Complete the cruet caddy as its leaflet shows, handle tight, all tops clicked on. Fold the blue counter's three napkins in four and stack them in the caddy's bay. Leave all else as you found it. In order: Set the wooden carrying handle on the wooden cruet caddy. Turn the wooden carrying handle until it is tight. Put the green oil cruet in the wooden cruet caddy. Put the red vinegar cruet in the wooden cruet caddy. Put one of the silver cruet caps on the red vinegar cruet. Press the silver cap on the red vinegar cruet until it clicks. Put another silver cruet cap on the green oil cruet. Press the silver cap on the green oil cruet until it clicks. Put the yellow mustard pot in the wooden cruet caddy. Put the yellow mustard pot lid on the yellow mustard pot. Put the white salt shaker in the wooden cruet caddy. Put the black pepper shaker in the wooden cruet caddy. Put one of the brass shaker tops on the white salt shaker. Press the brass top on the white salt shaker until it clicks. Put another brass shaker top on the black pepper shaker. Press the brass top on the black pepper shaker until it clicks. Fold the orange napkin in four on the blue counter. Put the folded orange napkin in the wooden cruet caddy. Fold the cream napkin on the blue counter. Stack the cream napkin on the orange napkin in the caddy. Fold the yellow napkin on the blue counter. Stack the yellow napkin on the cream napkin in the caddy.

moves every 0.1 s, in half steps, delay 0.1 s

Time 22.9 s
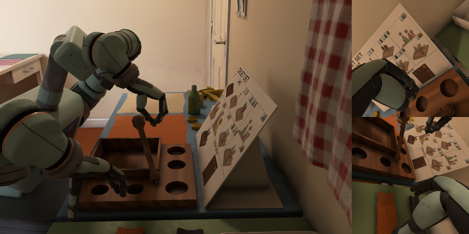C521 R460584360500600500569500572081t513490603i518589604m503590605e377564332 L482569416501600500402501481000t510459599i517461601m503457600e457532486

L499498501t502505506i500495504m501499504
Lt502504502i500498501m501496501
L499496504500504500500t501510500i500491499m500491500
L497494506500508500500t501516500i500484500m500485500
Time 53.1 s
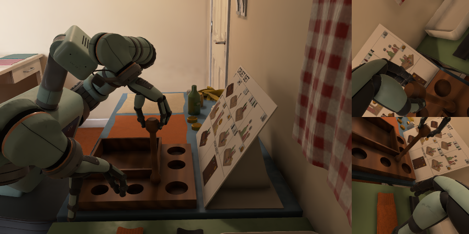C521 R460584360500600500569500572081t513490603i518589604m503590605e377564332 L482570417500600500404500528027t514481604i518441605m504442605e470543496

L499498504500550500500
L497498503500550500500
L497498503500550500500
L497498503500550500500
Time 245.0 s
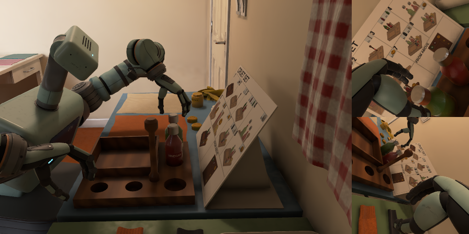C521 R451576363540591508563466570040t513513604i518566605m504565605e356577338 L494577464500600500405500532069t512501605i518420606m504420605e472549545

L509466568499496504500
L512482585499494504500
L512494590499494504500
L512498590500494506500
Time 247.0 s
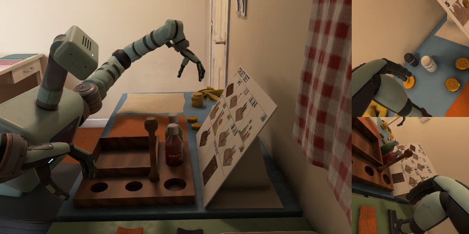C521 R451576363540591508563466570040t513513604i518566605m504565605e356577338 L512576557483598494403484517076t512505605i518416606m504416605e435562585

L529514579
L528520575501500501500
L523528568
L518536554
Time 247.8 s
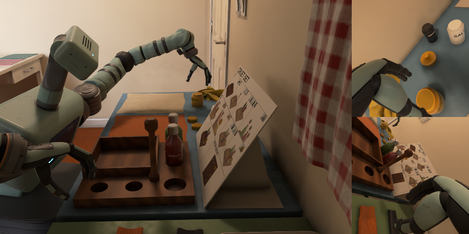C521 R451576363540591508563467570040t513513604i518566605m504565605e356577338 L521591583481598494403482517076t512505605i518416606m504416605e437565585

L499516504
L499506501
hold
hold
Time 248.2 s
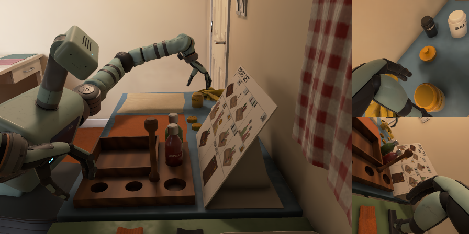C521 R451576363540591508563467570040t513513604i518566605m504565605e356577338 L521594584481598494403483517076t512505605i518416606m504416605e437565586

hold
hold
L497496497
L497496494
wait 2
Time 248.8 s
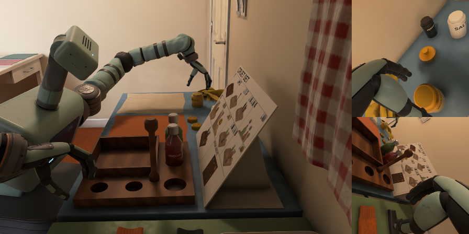C521 R451576363540591508563467570040t513513604i518566605m504565605e356577338 L521594584481598494403483517076t512505605i518416606m504416605e436565586

hold
L497506500
L497516500
L496524501
L496530501
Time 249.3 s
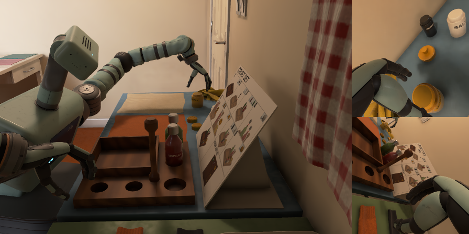C521 R451576363540591508563467570040t513513604i518566605m504565605e356577338 L521597584481598494403483517076t512505605i518416606m504416605e435565586

L496530501
L497526500
L497524500
L497522500
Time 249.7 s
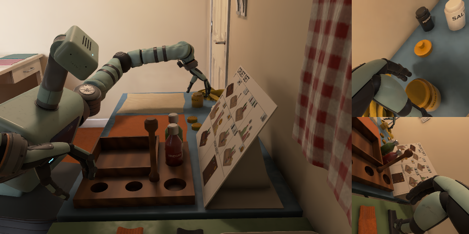C521 R451576363540591508563467570040t513513604i518566605m504565605e356577338 L521604584481598494403482517076t512505605i518416606m504416605e434565587

L499518499
L499514499
hold
hold
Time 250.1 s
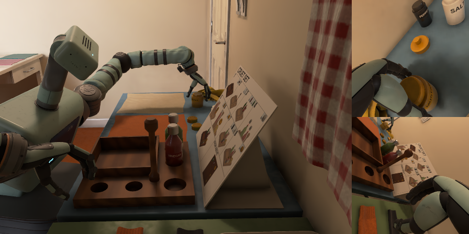C521 R451576363540591508563467570040t513513604i518566605m504565605e356577338 L521608584481598494403483517076t512505605i518416606m504416605e434566587

hold
Lt500496500i500504500m500505500
hold
Lt500496500i500504500m500505500
Lt500497500i500504500m500505500
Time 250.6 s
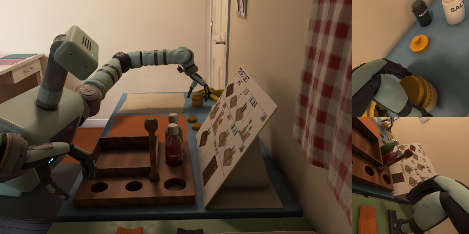C521 R451576363540591508563467570040t513513604i518566605m504565605e356577338 L521608584481598494403483517069t512502605i518420606m504420605e434566587

Lt500497500i500504500m500505500
Lt500497500m500505500
Lt500497500i500504500m500505500
Lt500497500i500504500m500505500
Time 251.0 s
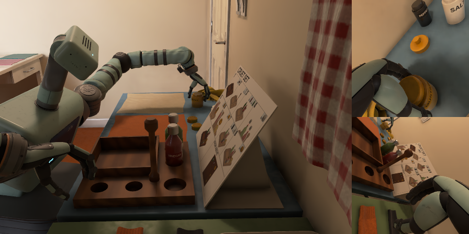C521 R451576363540591508563467570040t513513604i518566605m504565605e356577338 L521608584481598494403483517061t512498605i517424606m504426605e434566587

Lt500497500m500505500
Lt500497500i500504500m500500499
Lt500497500i500504500m500499500
Lt500502500i500504500
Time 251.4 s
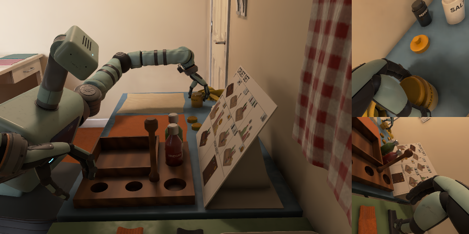C521 R451576363540591508563467570040t513513604i518566605m504565605e356577338 L521608584481598494403483517055t512496605i517429606m504428605e434566587

Lt500498500i500501500m500501500
Lt501490500i500505500m500504500
Lt501481499i500509499m500507499
Lt501480499i500511499
Lt501481498i500513499m500508499
hold
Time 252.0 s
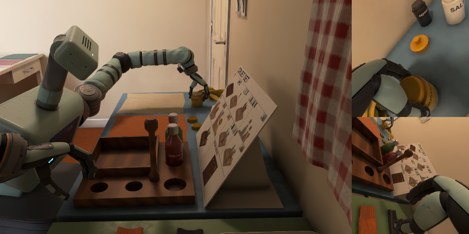C521 R451576363540591508563467570040t513513604i518566605m504565605e356577338 L521608584481598494403483517051t513493605i518430606m503430605e434566587

hold
L497488500t501481498i499513498
L497474500
L499458499
L497444494
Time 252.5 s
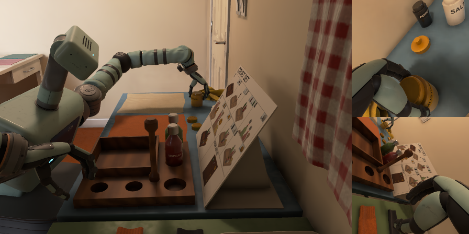C521 R451576363540591508563467570040t513513604i518566605m504565605e356577338 L521605584481598494403482517050t513493605i517431605m503431605e434565587

L494434483500504500500
L493430470500508500500
L490438453500514500500
L487450439500518500500
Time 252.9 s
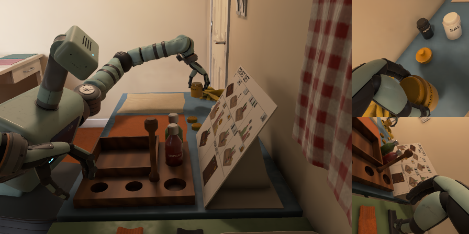C521 R451576363540591508563467570040t513513604i518566605m504565605e356577338 L520592579481598495404483521050t513493605i517431605m503431605e436564586

L484462431500520500500
L482470427500522500500
L482472427500524500500
L482472424499524501500
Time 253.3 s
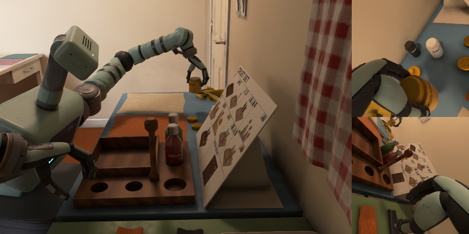C521 R451576363540591508563467570040t513513604i518566605m504565605e356577338 L517585564481598499408483536050t513493605i517431605m503431605e437564585

L481474425499522501500e518494490
L482474427499522499500
L482472427499522499500
L482472427499522501500
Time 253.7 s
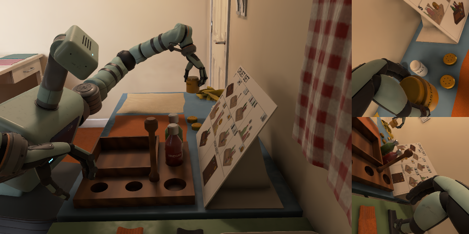C521 R451576363540591508563467570040t513513604i518566605m504565605e356577338 L513579548481598502416483552050t513493605i517431605m503431605e441563583

L484472425499522501500
L484474425500524500500
L482474427500524500500
L482476427499524501500e535490473
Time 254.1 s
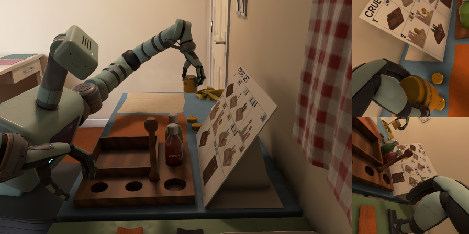C521 R451576363540591508563467570040t513513604i518566605m504565605e356577338 L510574531481598506427482566050t513493605i517431605m503431605e449562579

L484478425497524500500
L485478424499524499500
L485480424500524500500
L485482424500524500500
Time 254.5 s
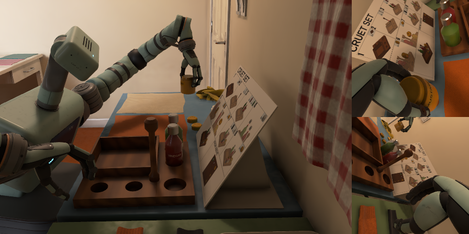C521 R451576363540591508563467570040t513513604i518566605m504565605e356578338 L507570514483598509440482578050t513493605i517431605m503431605e457559572

L486484425499526499500
L486486425497526500500
L488486424499526501500
L489488422500528500500
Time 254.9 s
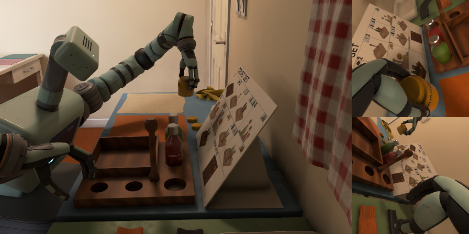C521 R451576363540591508563467570040t513513604i518566605m504565605e356578338 L505568497484598512457483589050t513493605i517431605m503431605e466557561

L489490422500528500500
L488492424499526499500
L489492425499528499500t500481498
L489492425500528500500
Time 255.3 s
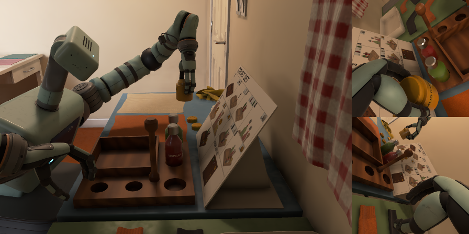C521 R451576363540591508563467570040t513513604i518566605m504565605e356578338 L503566480487598515477482596050t513493605i517431605m503431605e474556548

L489494422500528500500
L491494424497528500500
L489494425497526500500
L489494425499526499500
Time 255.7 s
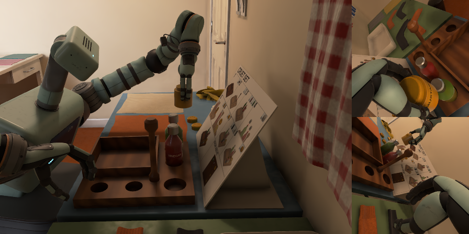C521 R451576363540591508563467570040t513513604i518566605m504565605e356578338 L501566462490598517498482598050t512493605i517431605m503430605e479555531

L489496425499524499500
L489498425500522500500
L489500425500518500500
L489502425499516499500
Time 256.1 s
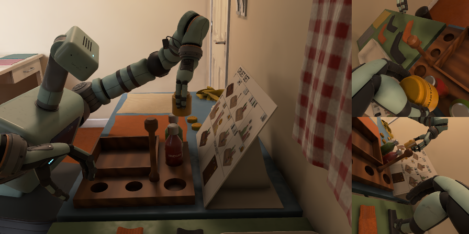C521 R451576363540591508563467570040t513513604i518566605m504565605e356578338 L500566445493598519516482597050t512493605i517431605m503430605e480554513

L488504427499514499500
L488506427499510499500e483512414
L488510429499508499500e482520413
L488518432499508499500e478522417
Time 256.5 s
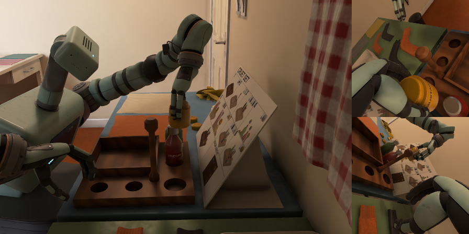C521 R451576363540591508563467570040t513513604i518566605m504565605e356577338 L498568427495598519526482595050t512493605i517431605m503430605e477555494

L487536445499506499500
L488556461499504499500
L490564476
L489564486
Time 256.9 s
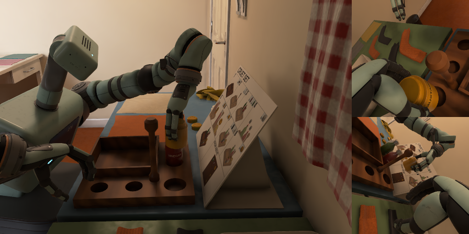C521 R451576363540591508563466570040t513513604i518566605m504565605e356577338 L496578416497598520530482594050t512493605i517431605m503430605e476563487

L490556493
L494548497
L496540499
L496532501
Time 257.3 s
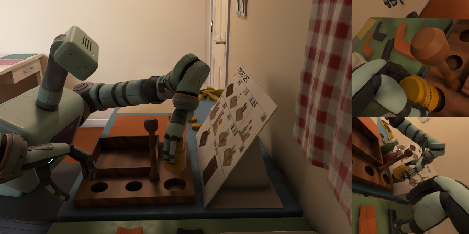C521 R451576363540591508563466570040t513513604i518566605m504565605e356577338 L494591413497598519530483594050t512493605i517431605m503430605e479572489

L497528503
L499526504
L499522504
L497514503
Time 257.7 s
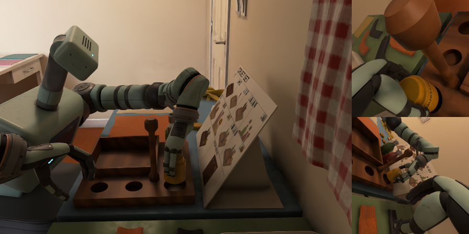C521 R451576363540591508563466570040t513513604i518566605m504565605e356577338 L494598413497598519530483594050t512493605i517431605m503430605e481576490

L497504503
hold
hold
hold
Lt502481498m501508498
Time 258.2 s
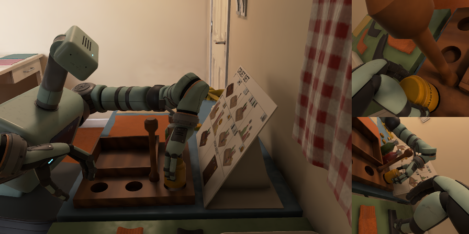C521 R451576363540591508563466570040t513513604i518566605m504565605e356577338 L494600413497598519530483594050t512493605i517431605m503430605e481577490

hold
L497496506
hold
hold
hold
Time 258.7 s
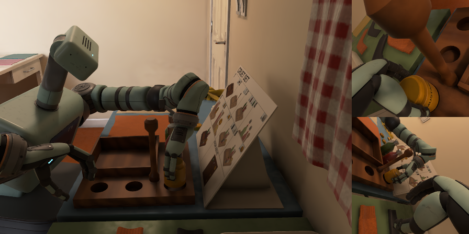C521 R451576363540591508563466570040t513513604i518566605m504565605e356577338 L494600414497598519530483594050t513493605i517431605m504431605e481577491

Le499486501
Le499466507
Le497456506
Le493454507
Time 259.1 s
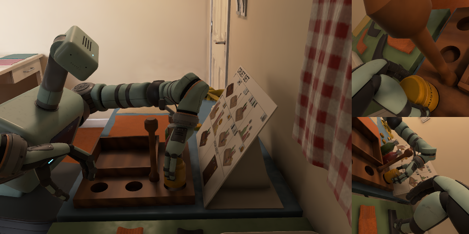C521 R451576363540591508563466570040t513513604i518566605m504565605e356577338 L494600414497598519530483594050t513493605i517431605m504431605e481571493

Le490452504
Le489456500
Le489464494
hold
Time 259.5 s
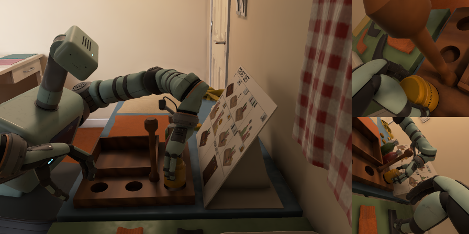C521 R451576363540591508563466570040t513513604i518566605m504565605e356577338 L494600414497598519530483594050t513493605i517431605m504431605e479561494

hold
hold
hold
L499500501
L499504501497500500500
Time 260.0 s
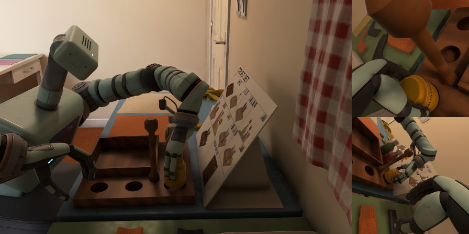C521 R451576363540591508563466570040t513513604i518566605m504565605e356577338 L494600414497598519530483594050t513493605i517431605m504431605e479560494

L499504501e506520500
L499504501e506522494
L497506503e506520494
L497506503e504518496
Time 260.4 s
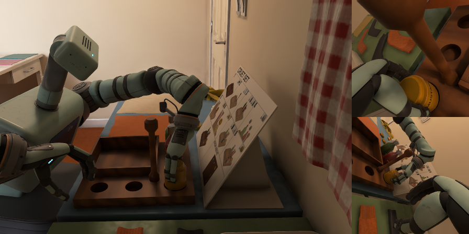C521 R451576363540591508563466570040t513513604i518566605m504565605e356577338 L495602413497598518530484594050t513493605i517431605m504431605e480564495

hold
hold
hold
L497500503
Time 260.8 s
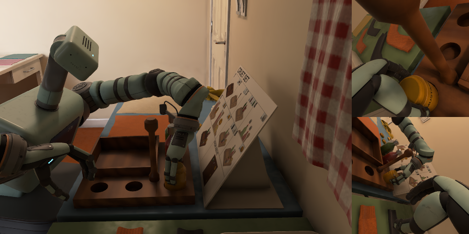C521 R451576363540591508563466570040t513513604i518566605m504565605e356577338 L495603414497598518530484594050t513493605i517431605m504431605e480565495

L497504503
L499506501e503522497
L499506501e504526496
L499506504
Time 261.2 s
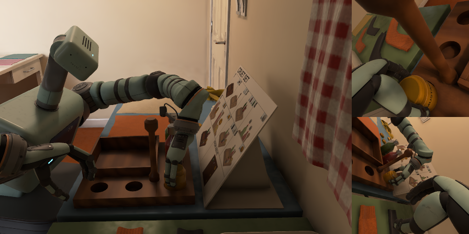C521 R451576363540591508563466570040t513513604i518566605m504565605e356578338 L495605413497598518530484594050t513493605i517431605m504431605e481568495

L497504503
L497500503
hold
hold
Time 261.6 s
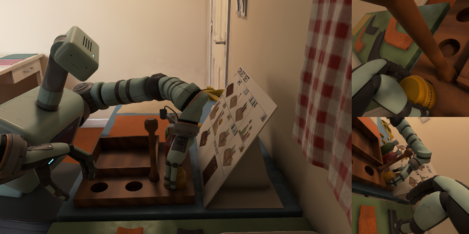C521 R451576363540591508563466570040t513513604i518566605m504565605e356578338 L495606414497598518530484594050t513494605i518431605m504431605e481569495

Lt501486499i500509499m500506499
Lt500495500i500503500m500502500
L497496503t500501500i500499500m500499500
Lt500501500i500499500m500499500
Lt500502500i500498500m500498500
Lt500502500i500498500m500498500
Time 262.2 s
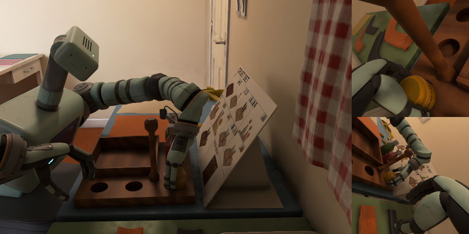C521 R451576363540591508563466570040t513513604i518566605m504565605e356578338 L495606414497598518530484594055t513496605i518429605m504429605e481569495

Lt500505500i500493500m500493500
Lt500508500i500490500m500490500
Lt500506500
Lt500503500
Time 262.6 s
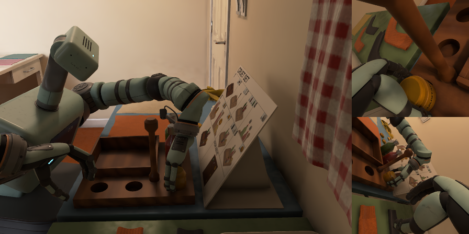C521 R451576363540591508563466570040t513513604i518566605m504565605e356578338 L495606414497598518530484594071t513503605i518420605m504420605e481569495

hold
hold
L499486501
L499470501
L500452503
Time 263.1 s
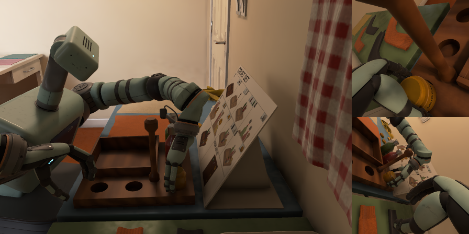C521 R451576363540591508563466570040t513513604i518566605m504565605e356578338 L495604413497598518530484594073t512504605i518418605m504419605e481567495

L501438504e490488485
L503422511e489484486
L506414520499498501500e490480487
L505410530499494501500e492480500
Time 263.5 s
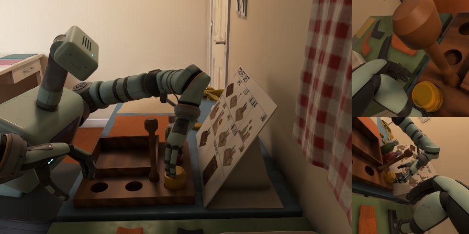C521 R451576363540591508563466570040t513513604i518566605m504565605e356577338 L496590415496598518529484594073t512504605i518418605m504419605e479562493

L506414540497492500500e497480509
L508426555497488500500e503482534
L509440571497482500500e511484558
L509460585497476497500e517494580
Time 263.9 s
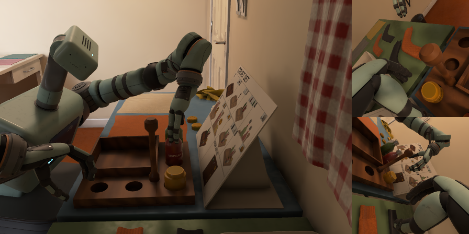C521 R451576363540591508563466570040t513513604i518566605m504565605e356577338 L498573425495599515522486597073t512504605i518418605m504419605e480558502

L508480592497472497500e514502600
L510490596496470499500e508504603
L510494596497468500500
L510498596497468500500
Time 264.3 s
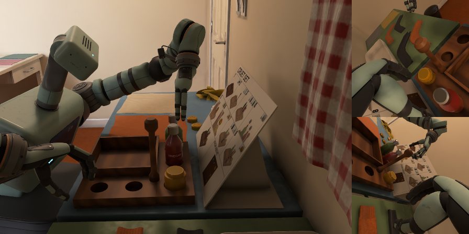C521 R451576363540591508563466570040t513513604i518566605m504565605e356577338 L500569444494599511500489599073t512504605i518418605m504419605e481558525

L511500595499468499500
L514500595499468499500
L514502595499468499500
L514502592497466497500
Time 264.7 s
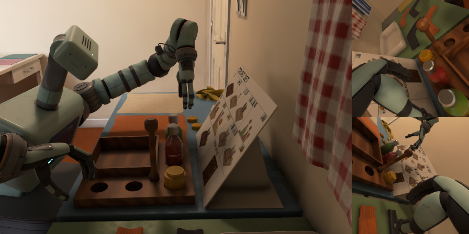C521 R451576363540591508563466570040t513513604i518566605m504565605e356577338 L503569465493600507475492596073t512504605i518418605m504419605e476560546

L515504590497466497500
L517504592499468499500
L517506592499468499500
L517506589500468497500
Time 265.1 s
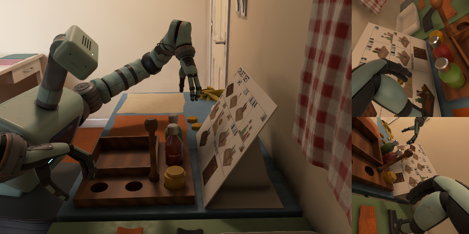C521 R451576363540591508563466570040t513513604i518566605m504565605e356577338 L507571485494600503451495587073t512504605i518418605m504419605e467562563

L517506589500468497500
L517506589499466499500
L517506589499466499500
L517506589500468497500
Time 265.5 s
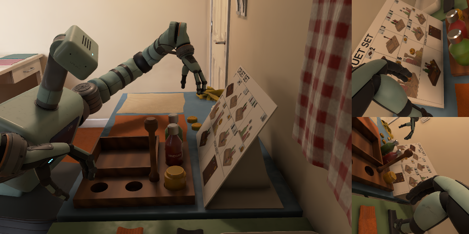C521 R451576363540591508563466570040t513513604i518566605m504565605e356577338 L511573505495600500430497571073t512504605i518418605m504419605e455563574

L519508589500468497500
L524508587499468499500
L526510587500468497500
L532514584500470497500
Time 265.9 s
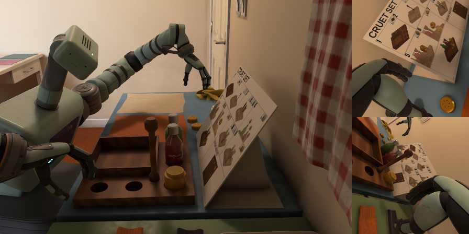C521 R451576363540591508563466570040t513513604i518566605m504565605e356577338 L516576524497600498415499552073t512504605i518418605m504419605e446563581

L538516582501472499500
L543518579503474497500
L549520576503476497500
L553522569503478497500
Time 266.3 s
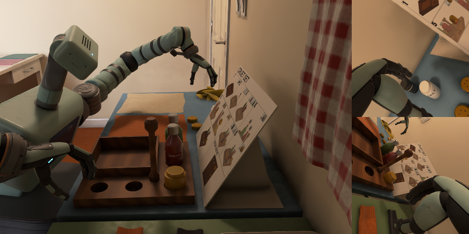C521 R451576363540591508563466570040t513513604i518566605m504565605e356577338 L525580543499600498405500533073t512504605i518418605m504419605e443565583

L556526563504480499500
L554532556504482499500
L550540546503486497500
L540546533501492499500
